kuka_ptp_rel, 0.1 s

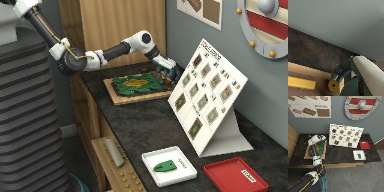R joints 10 33 84 5 -69 49, 465 -521 51, 0 0 -100, 66 -75 0, 32, tips 15 23 124, 24 70 125, 6 71 125, -10 41 63, -21 39 57. Torso joints 456. Base. Camera -688 -1567 748, 62 65 -44, 71 -71 -4

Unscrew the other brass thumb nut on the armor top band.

PTP_REL {A1 3.51, A2 -2.50, A3 -4.05, A4 -5.23, A5 -4.53, A6 7.66}
GRIP(31.2)
SET_little({little_x -0.4, little_y 0.1, little_z 1.4})
